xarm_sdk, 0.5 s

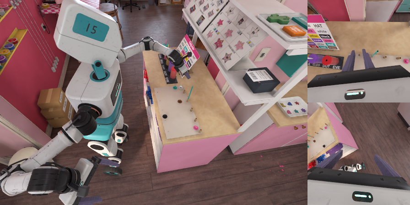R 211 -466 1191, 42 19 -89, -33 -88 -34, 128. L 587 310 1089, 50 27 -82, 46 -89 -1, 30. Base. Camera 378 -573 1878, -2 61 -80, 100 9 4
right.set_servo_cartesian([210.7, -465.9, 1191.4, -158.9, -18.0, -27.5])
right.set_gripper_position(850)
left.set_servo_cartesian([587.2, 310.1, 1089.3, -179.6, -34.4, 27.3])
left.set_gripper_position(197)
base.move(0.0, 0.0, 0.0)

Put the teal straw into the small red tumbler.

right.set_servo_cartesian([210.6, -465.9, 1191.3, -158.8, -18.0, -27.5])
left.set_servo_cartesian([634.8, 241.0, 1089.5, -179.9, -34.7, 25.7])
base.move(0.1, 0.1, 0.0)
